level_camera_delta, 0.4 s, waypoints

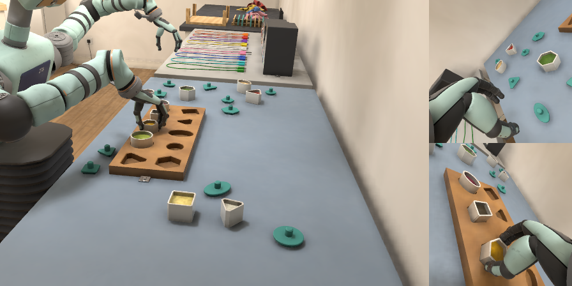R -155 424 1007, 1 100 0, 90 -1 44, 34, tips 13 16 104, 18 62 105, 4 62 105. L -162 322 1528, 0 100 0, -100 0 7, 49, tips 13 -9 104, 18 -70 105, 4 -70 105. Base. Camera 463, 2 42 91, 100 -5 0

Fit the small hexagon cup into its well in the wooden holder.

R500513500500500501486t504536486i499476492m500487496 L501500499500500500501t500500500i500501500m499500500 B500500500
